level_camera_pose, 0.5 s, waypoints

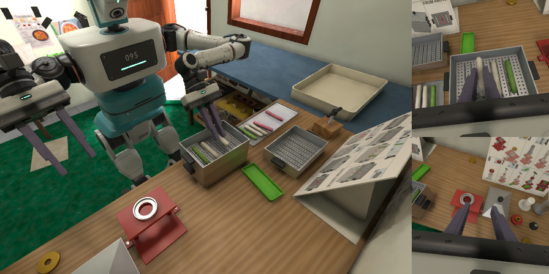R -290 329 288, 51 74 -43, -64 0 -77, 52. L 29 470 513, 40 75 -52, -80 0 -60, 16. Base. Camera 600, -2 68 73, 100 3 0
R428582322551574457436500423052 L507618378540575448420500440016 B500500500

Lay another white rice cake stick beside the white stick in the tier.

L507626378539575447420500440025
